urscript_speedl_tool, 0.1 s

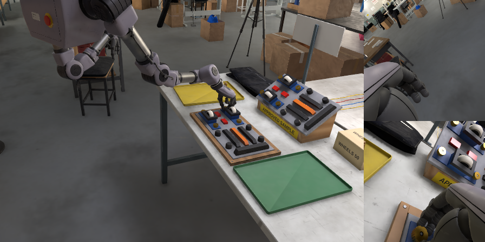R 240 731 1402, -1 100 1, 99 0 14, 13, tips 8 34 123, 22 64 125, 5 61 125, -11 40 59, -27 38 54. L -365 556 1681, 0 100 0, -5 0 -100, 60, tips 15 -9 124, 24 -84 125, 5 -84 125, -11 -40 66, -27 -38 60. Base. Camera 773, 1 50 86, 100 -2 0

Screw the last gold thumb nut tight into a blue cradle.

speedl(in_tool([0.003, 0.001, -0.005, 0.00, -0.01, 0.10]), a=5) # right
rq_move(255) # right
set_thumb([0.000, 0.000, 0.000]) # right
set_index([-0.001, -0.015, -0.010]) # right
set_middle([0.000, 0.000, 0.000]) # right
set_ring([-0.001, 0.009, -0.013]) # right
set_little([0.000, 0.000, 0.000]) # right
speedl(in_tool([0.000, 0.000, 0.000, 0.00, 0.00, 0.00]), a=5) # left
rq_move(96) # left
set_thumb([0.000, 0.000, 0.000]) # left
set_index([0.000, 0.000, 0.000]) # left
set_middle([0.000, 0.000, 0.000]) # left
set_ring([0.000, 0.000, 0.000]) # left
set_little([0.000, 0.000, 0.000]) # left
set_base([-0.001, -0.001, -0.01])
